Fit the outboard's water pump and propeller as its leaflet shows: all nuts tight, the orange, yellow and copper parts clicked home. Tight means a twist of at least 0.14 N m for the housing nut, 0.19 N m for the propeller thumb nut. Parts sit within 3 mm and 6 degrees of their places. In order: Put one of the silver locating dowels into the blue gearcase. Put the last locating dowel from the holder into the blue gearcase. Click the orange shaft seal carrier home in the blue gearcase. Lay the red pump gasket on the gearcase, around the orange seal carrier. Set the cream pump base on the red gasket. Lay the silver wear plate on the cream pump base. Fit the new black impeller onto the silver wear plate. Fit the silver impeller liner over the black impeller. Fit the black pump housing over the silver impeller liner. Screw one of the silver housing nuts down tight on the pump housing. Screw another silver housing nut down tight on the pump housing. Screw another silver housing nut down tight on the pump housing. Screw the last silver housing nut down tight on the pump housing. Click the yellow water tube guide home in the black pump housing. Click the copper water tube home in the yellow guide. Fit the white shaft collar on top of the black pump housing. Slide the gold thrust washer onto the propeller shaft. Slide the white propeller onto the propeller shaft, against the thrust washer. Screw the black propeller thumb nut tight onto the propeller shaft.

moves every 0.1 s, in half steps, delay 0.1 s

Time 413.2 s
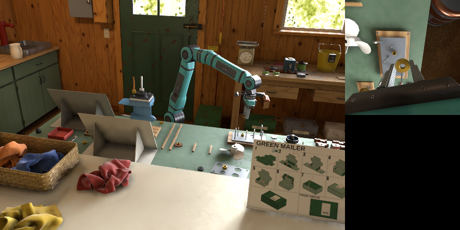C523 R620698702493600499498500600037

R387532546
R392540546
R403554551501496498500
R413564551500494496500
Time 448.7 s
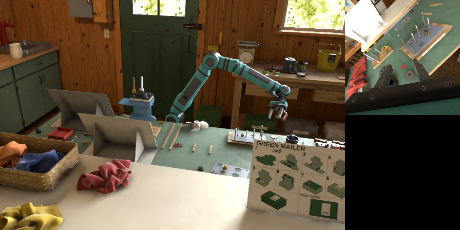C523 R680703709459545420423529556056

R613500463482478529500
R604498464482480529500
R592494467483482528500
R578494467485486524500
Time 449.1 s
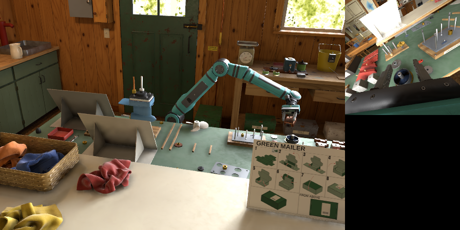C523 R701703702463529412412518543056

R563492471487490520500
R550492476489492515500
R536492483491494511500
R523492488494496508500
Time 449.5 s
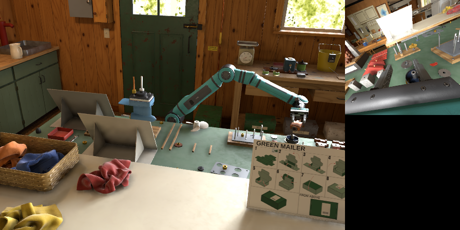C523 R713702697466518408407510536056

R512494492
R505494498499498502500
hold
hold
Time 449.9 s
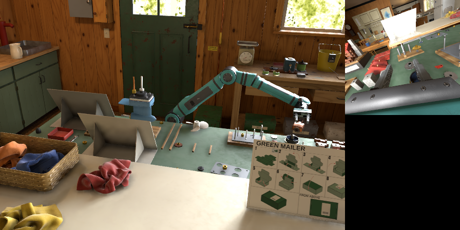C523 R715702695467515407406508535056

hold
hold
B500497500
B500491500
B500484500
